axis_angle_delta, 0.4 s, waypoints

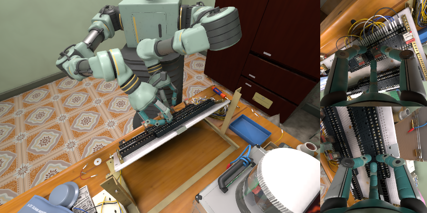R 526 144 209, 8 60 -80, 99 3 12, 12, tips 0 -15 147, 13 8 146, -10 6 144. L 380 129 118, 37 36 -86, -69 72 1, 39, tips 0 28 147, 24 -14 146, -24 -14 146. Camera 846 218 631, -65 -18 -74, -19 98 -7

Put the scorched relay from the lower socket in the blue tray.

right position: 0.0 -0.1 -1.9; rotation: -0.50 0.87 0.02 0.1; gripper: 1.7; thumb: 0.0 0.0 0.0; index: -0.1 0.0 0.1; middle: -0.5 0.4 0.3
left position: 1.0 0.9 -1.1; gripper: 4.0; thumb: 0.0 0.0 0.0; index: 0.0 0.0 0.0; middle: 0.0 0.0 0.0
